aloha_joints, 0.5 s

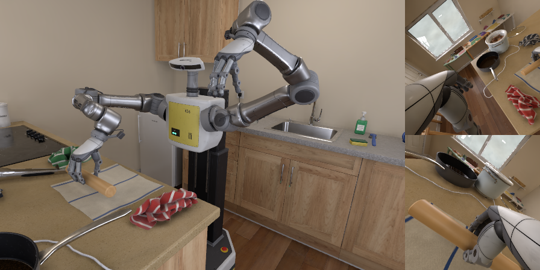R joints 92 37 -74 91 -119 80 -103, 655 11 978, 1 0 -100, 100 -2 1, 36, tips 14 21 134, 25 72 136, 6 73 135, -11 73 131. L joints 14 116 32 107 113 -89 33, 453 460 1332, 0 0 -100, -100 0 0, 104, tips 9 10 133, 25 -112 135, 6 -113 135, -11 -113 131. Torso joints 657. Base. Camera 1045 834 1400, -76 -58 -28, -61 79 4
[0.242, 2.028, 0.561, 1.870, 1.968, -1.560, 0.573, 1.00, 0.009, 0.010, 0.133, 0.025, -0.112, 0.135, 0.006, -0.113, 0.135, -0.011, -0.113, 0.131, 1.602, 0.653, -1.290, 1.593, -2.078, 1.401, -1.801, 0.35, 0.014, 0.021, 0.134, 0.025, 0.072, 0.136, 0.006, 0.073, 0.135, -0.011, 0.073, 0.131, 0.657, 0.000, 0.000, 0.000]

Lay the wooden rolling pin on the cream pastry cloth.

[0.243, 2.026, 0.561, 1.872, 1.966, -1.561, 0.574, 1.00, 0.009, 0.010, 0.133, 0.025, -0.112, 0.135, 0.006, -0.113, 0.135, -0.011, -0.113, 0.131, 1.588, 0.668, -1.280, 1.800, -2.094, 1.502, -1.639, 0.20, 0.016, 0.050, 0.126, 0.023, 0.054, 0.130, 0.006, 0.065, 0.132, -0.011, 0.070, 0.130, 0.657, 0.000, 0.000, 0.000]
